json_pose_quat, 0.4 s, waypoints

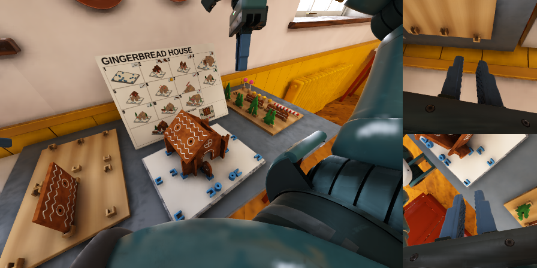R 359 -328 259, -30 16 -94, 82 -47 -33, 15. L 521 237 142, 61 -20 -77, 30 95 -1, 19. Base. Head -32 43. Camera 99 -44 363, 62 -39 -68, -53 -85 0
{"right": {"position": [0.359, -0.328, 0.259], "rotation": [0.144, -0.852, -0.495, 0.090], "gripper": 0.015}, "left": {"position": [0.521, 0.237, 0.142], "rotation": [0.335, 0.142, 0.930, -0.054], "gripper": 0.019}, "base": [0.000, 0.000, 0.000], "head": [-0.563, 0.746]}

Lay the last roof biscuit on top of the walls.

{"right": {"position": [0.351, -0.389, 0.293], "rotation": [-0.004, -0.768, -0.640, 0.001]}, "left": {"position": [0.521, 0.238, 0.143], "rotation": [0.335, 0.140, 0.930, -0.055]}}
